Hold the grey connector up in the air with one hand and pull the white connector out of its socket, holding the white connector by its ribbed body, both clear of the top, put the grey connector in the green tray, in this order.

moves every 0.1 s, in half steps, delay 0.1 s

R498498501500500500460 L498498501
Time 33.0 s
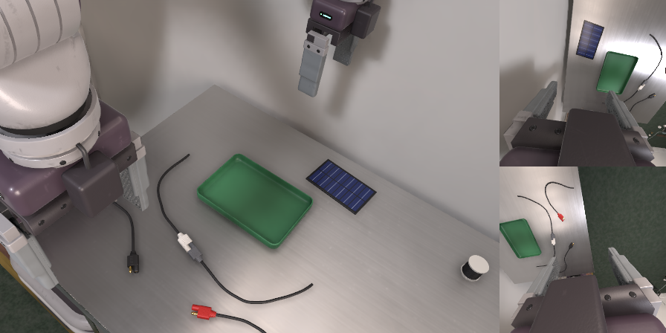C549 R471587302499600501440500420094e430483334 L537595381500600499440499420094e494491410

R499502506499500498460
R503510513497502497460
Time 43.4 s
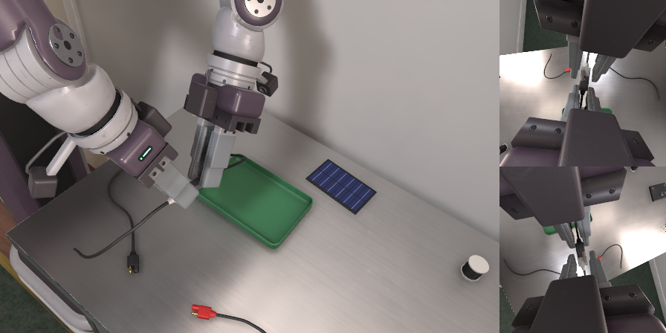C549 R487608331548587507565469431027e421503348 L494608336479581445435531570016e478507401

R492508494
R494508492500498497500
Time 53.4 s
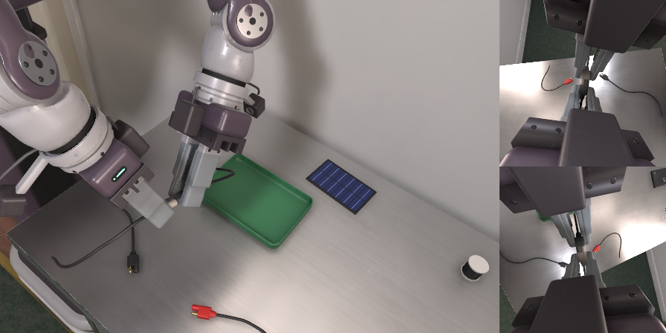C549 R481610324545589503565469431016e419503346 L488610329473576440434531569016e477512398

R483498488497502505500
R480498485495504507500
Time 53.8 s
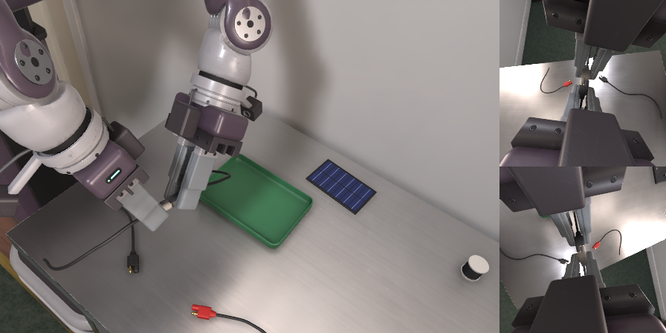C549 R479610322543590501565469431016e419502345 L487610328472575440435531569016e476513398

R480498485 L509496511
R488496492498500501500
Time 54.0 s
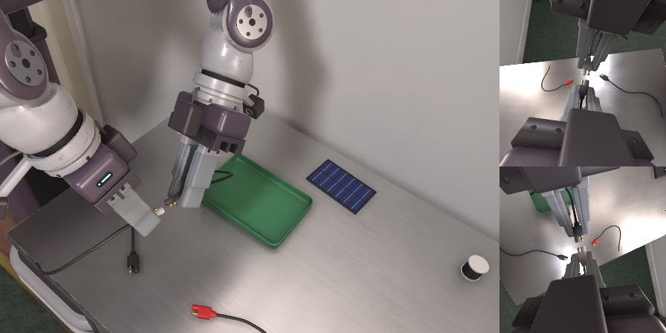C549 R477610321542591499565469431016e419501345 L488610329473575440434532569016e477512398

R493498495
hold
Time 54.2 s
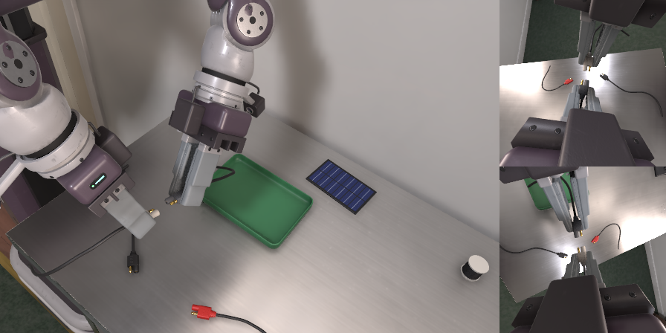C549 R476610320542591499565469431016e418501344 L488610329474576440434531569016e477512399

hold
hold
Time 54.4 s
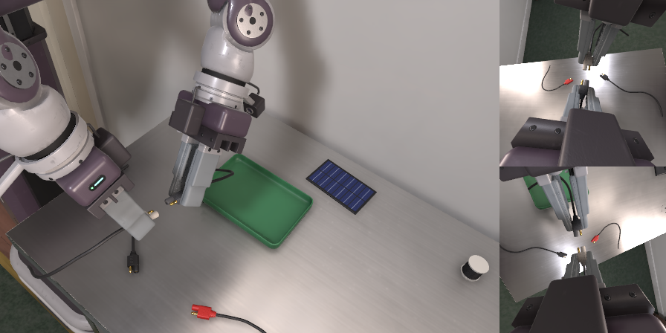C549 R476610319542591499565469431016e418501344 L488610329473576440434531569016e477512399

hold
hold
hold
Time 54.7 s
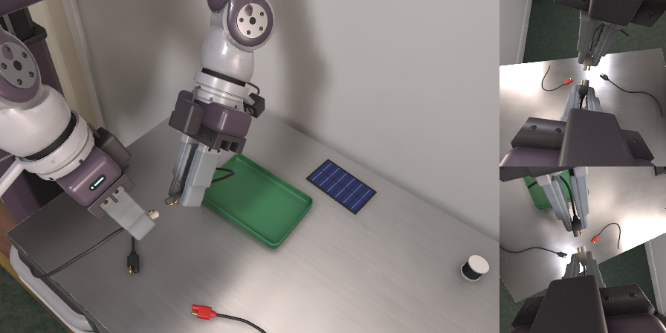C549 R476610319542591499565469431016e418501344 L488610329473576440434531569016e477512399

hold
R499498506501504502500 L501498507501498502500
R499498508501510502500 L503498513503494500500
R499500514504518502500 L507498520504488502500
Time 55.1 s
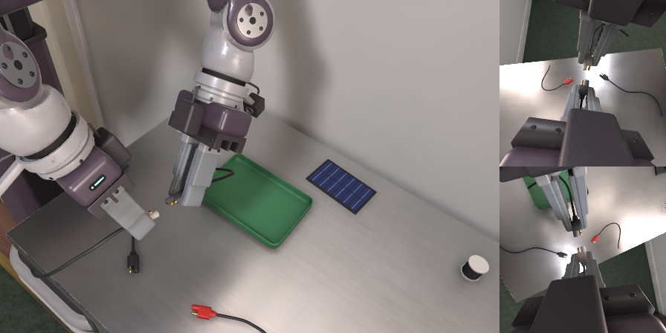C549 R476610320542591499564470430016e419501344 L488610330474576440434531568016e477512399

R501498520506526501500 L511498529505484503500
R501498523507532502500 L516498538508478504500
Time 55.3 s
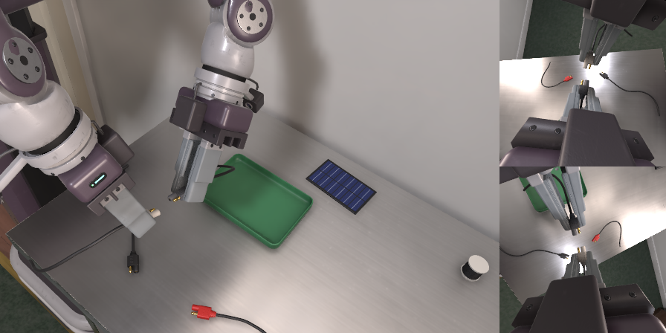C549 R476610321541591497560471425016e419500345 L489610332476576440431529566016e476511400

R502500524507534502500 L517500543511474504500
R502502524507534502500 L520500543512474505500
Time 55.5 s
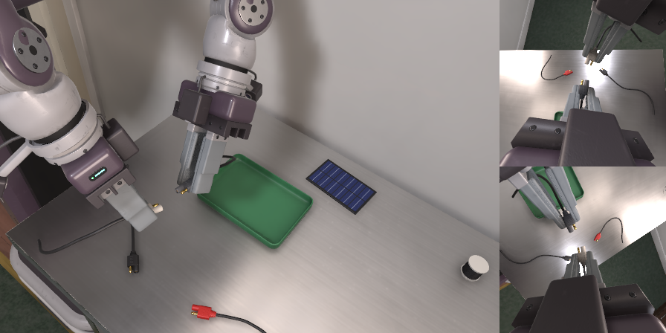C549 R476610323540592495550473418016e420499347 L491610336479578441425526561016e476509402

R502500524508534504500 L519500544512474505500
R501500523510534502500 L519498544511472504500
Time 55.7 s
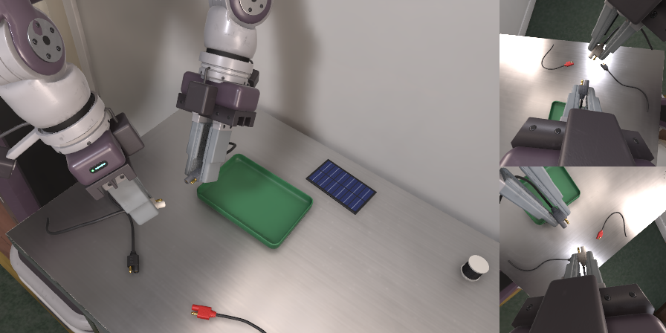C549 R476610326538592492539476411016e422498348 L493610340484580442419522554016e477507404

R501500523508534501500 L519498544511472504500
R502500524507534502500 L519498544512474505500
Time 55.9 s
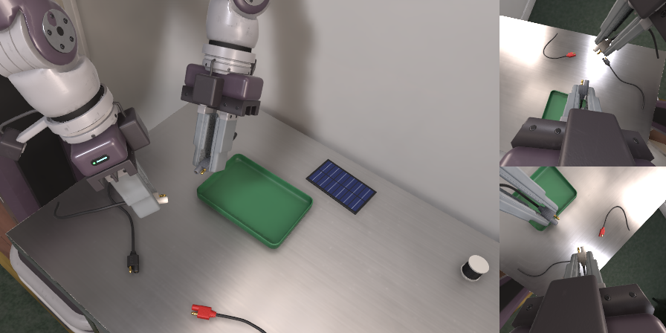C549 R477610328536593490527480406016e425496349 L496610345488582444413519545016e476505406

R502500524508536504500 L519500544511474507500
R501500523508536504500 L521500545509472505500
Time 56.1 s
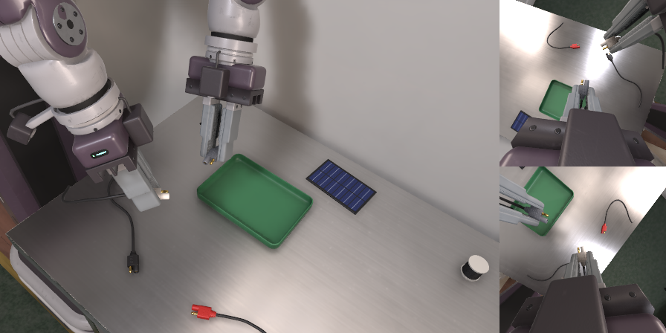C549 R477611331533594487510483402016e429495352 L498610351493585447407514535016e477502409

R501500523507534502500 L520498543511472504500
R502500524508534501500 L517498543512474505500
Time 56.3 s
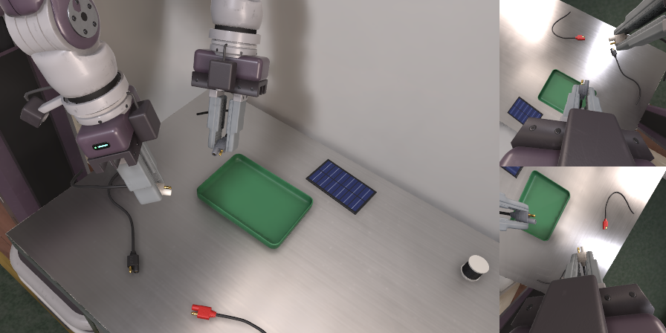C549 R477611333530594486500485401016e430494352 L500610355496586449404511527016e477501410

R501500523510534502500 L519500544512474505500
R501502523508534504500 L519504542512474505500
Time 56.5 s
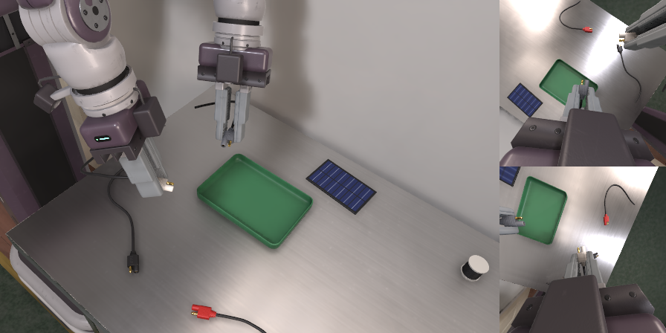C549 R478611336528595485487488402016e433493354 L503610360499588452402508518016e477499411

R502502524507534502500 L518508534511474504500
R501502523507534502500 L516518523511476504500
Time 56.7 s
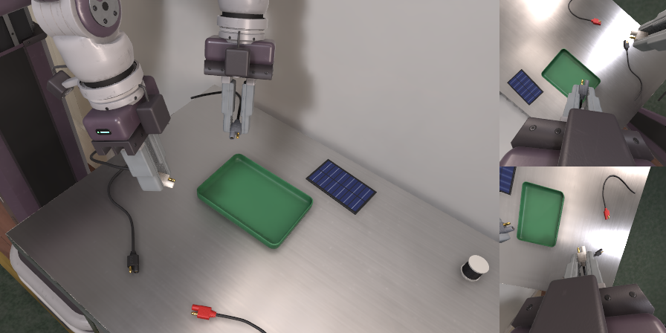C549 R478611338524596484474491404016e436492355 L505610364501590456400505508016e479498412

R501504520510534502500 L512528508510478502500
R504516515510532502500 L511544494508480504500
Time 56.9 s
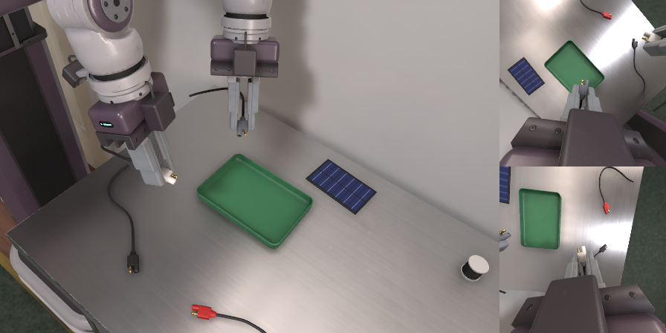C549 R478611341521596484461493408016e439492357 L507612367504592460400503499016e480498411

R507530505507530502500 L510554481508480504500
R511550494506528501500 L510558474507480502500
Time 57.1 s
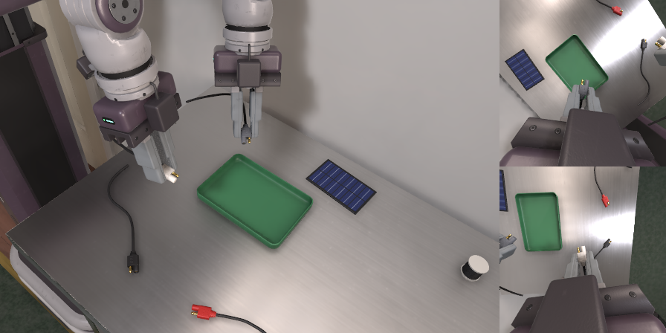C549 R479614343517597485447496415016e444494357 L509619366505593464401501489016e483504406

R511566485506526501500 L510558471506482501500
R513574481506524501500 L508558472506482501500
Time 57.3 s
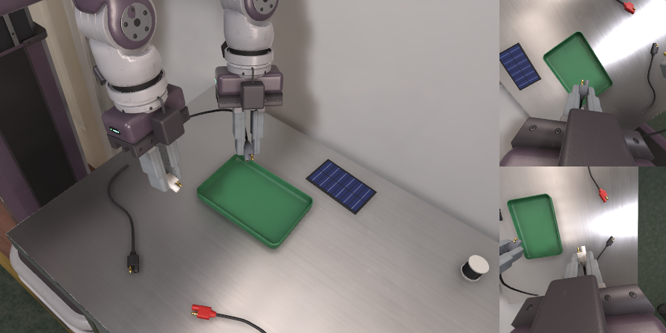C549 R480619342515598485440497420016e446497356 L510624364506594467401501483016e484507403

R516574479506522501500 L507554474506484501500
R516570479503520500500 L506546479504488502500
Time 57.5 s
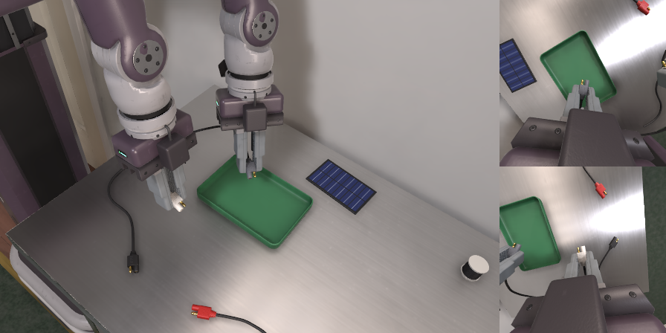C549 R482627340513598486433498426016e450505354 L511631361508595470403500476016e486513399

R513562481502518499500 L504538483503490500500
R508548488502512499500 L501528489
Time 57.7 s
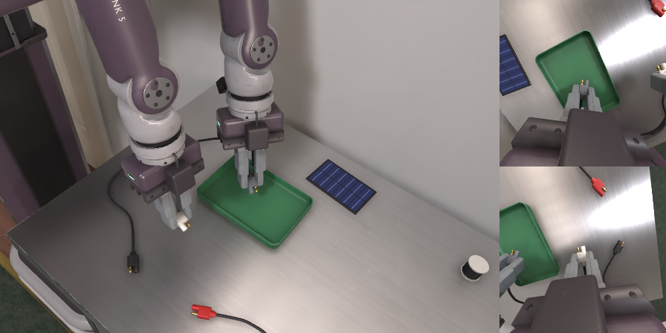C549 R483636338511598486427499432016e454513352 L512637358508596472404500472016e488518395

R506530492502506499500 L501516494500498500500
R503516495 L499508498
